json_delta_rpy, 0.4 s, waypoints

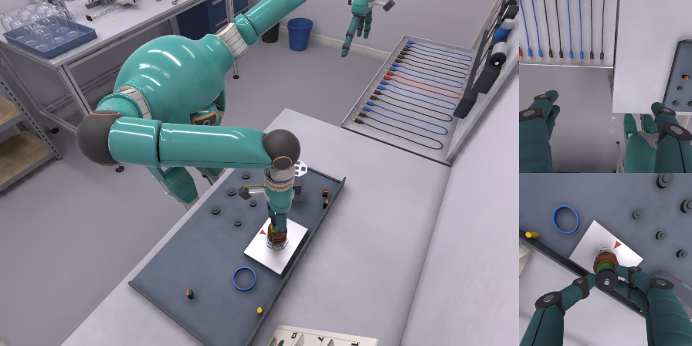R 568 -240 129, 1 0 -100, -65 76 0, 22, tips 0 -20 145, 12 19 146, -12 19 146. L 485 348 300, 0 0 -100, 0 -100 0, 126, tips 0 75 145, 12 -74 147, -12 -74 147. Base. Camera 748 -564 728, -38 54 -76, 83 55 -2

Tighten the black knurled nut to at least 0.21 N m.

{"right": {"position": {"x": -1.7, "y": 0.1, "z": 0.1}, "rotation": {"roll": 0.4, "pitch": 0.2, "yaw": -53.3}, "grip": 0.06, "thumb": {"thumb_x": 0.0, "thumb_y": 15.2, "thumb_z": -6.0}, "index": {"index_x": 0.0, "index_y": -11.8, "index_z": -3.8}, "middle": {"middle_x": 0.0, "middle_y": -11.8, "middle_z": -3.9}}, "left": {"position": {"x": 0.0, "y": 0.2, "z": 0.6}, "rotation": {"roll": 0.0, "pitch": -0.1, "yaw": 0.0}}, "base": {"forward": -0.1, "left": -0.1, "turn_left": 0.0}}
